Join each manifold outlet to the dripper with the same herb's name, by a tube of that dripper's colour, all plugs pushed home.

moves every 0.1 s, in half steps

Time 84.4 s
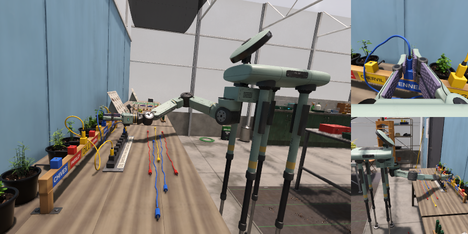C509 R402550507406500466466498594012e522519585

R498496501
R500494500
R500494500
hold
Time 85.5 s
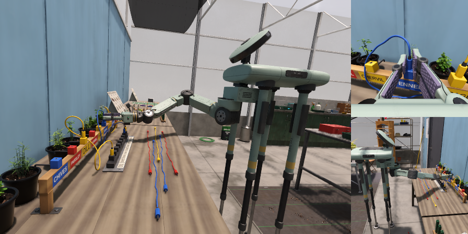C509 R402549507406504466466499594015e523515585

hold
R500504500
hold
hold
hold
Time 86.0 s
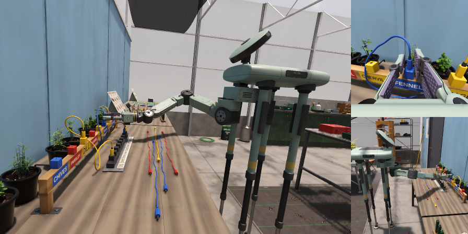C509 R402549507406504466466499594022e522515585

R522496509
R542486517500500500497
R541464515498504501500
R528446501498508501497
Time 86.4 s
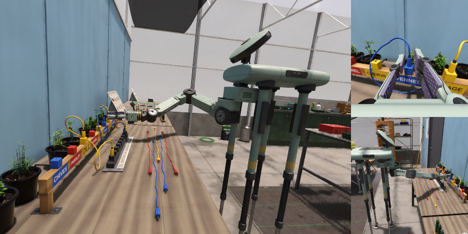C509 R408546510406504467467499594019e527511587

R532430478498522501500e503432473
R547428460499538498500e485440459
R564448436502546489500e461462444
R570474424502546476500e438490433
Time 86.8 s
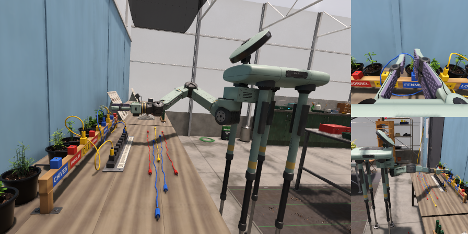C509 R417533502401506488488500599019e525500580

R573496414502542465500e418522425
R571508415500536460500e412538415
R571518413496532455500e417528400
R569520415494530453500e430508389
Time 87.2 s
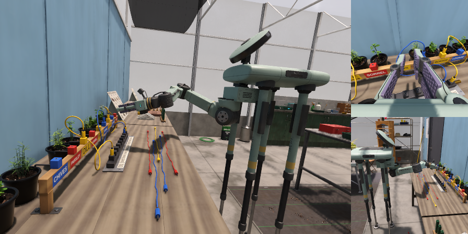C509 R431533485406532513514501599019e509504564

R568520416493526451500
R564520419491524452500e459490393
R563522420487524452500e467492397
R561520423485524452500
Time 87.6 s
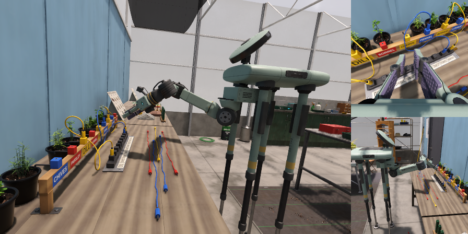C509 R444537468425562525532500595019e499503543

R559522428484524455500e481500411
R559524428482526456500e489494417
R557522428481526458500e494494425
R555522429479528461500e497496433
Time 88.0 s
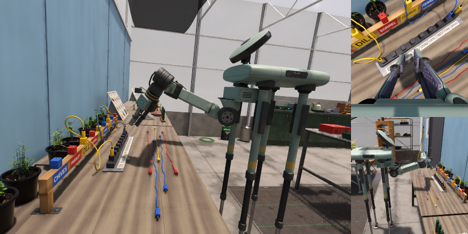C509 R456542453453584526548500588019e496503526

R552524432476530464500e495506440
R551524435476534468500e493518451
R549528436476536468500e496514461
R548528438475538473500e499508467
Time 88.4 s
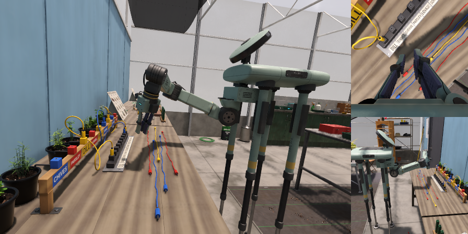C509 R465546441477595520565500576019e495505515

R545528441475540479500e496518478
R542532445476544481500e492530484
R537536448479546484500e491532488
R534542454481548490500e491530493
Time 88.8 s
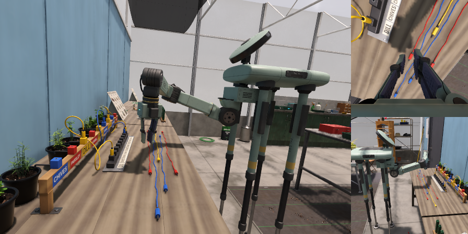C509 R474553427497600506587500550019e494509511

R534554458485550493500e492530495
R526562465488548496500
R516566475493536498500
R510560486496522499500
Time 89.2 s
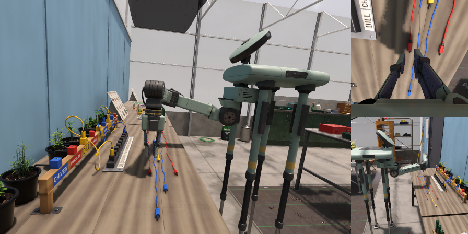C509 R480564420501600498598500522019e492516510

R504538494
hold
R500500500500500500500
hold
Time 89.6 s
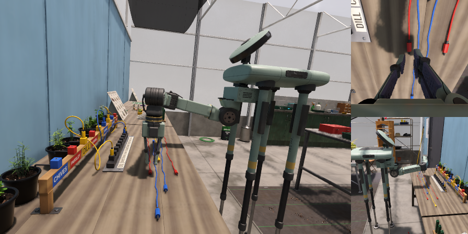C509 R480570419501600497599500516019e491518510

R499504504
R494532525
R490560544e492524543
R490562536
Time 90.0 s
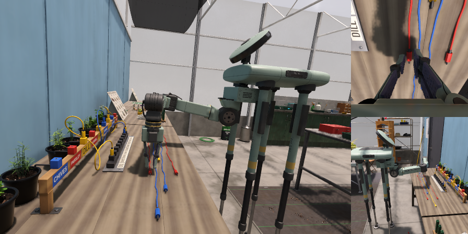C509 R479578425501600497599500516019e491521514

R495542517500500500500
R501522502
R500512500
R500506500
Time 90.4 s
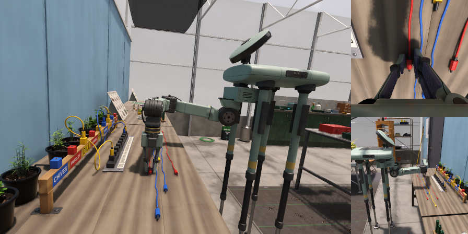C509 R479582425500600497599500516019e490524517

hold
R500500500500500500481
hold
hold
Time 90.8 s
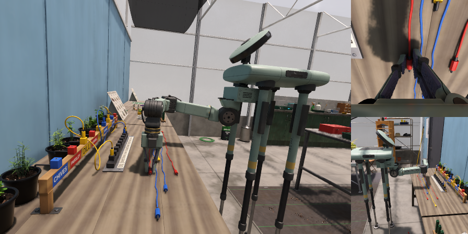C509 R479583425501600497599500516014e490524517

hold
hold
hold
hold
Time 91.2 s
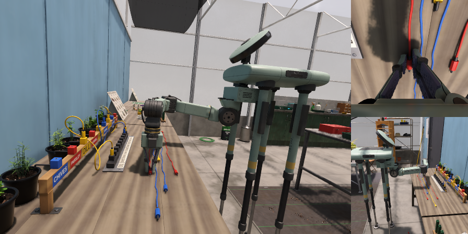C509 R479583425501600497599500516013e490524517

hold
hold
hold
R500474500501498502500
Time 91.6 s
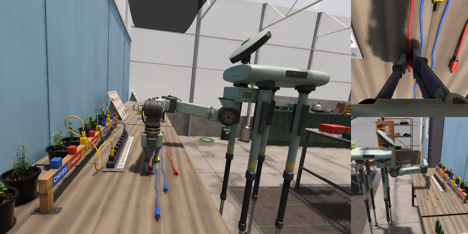C509 R479582425501600498599500516012e490524517

R498446505503494501500
R493414515504480501500e508450497
R484402527509466501500
R478402540515456505500
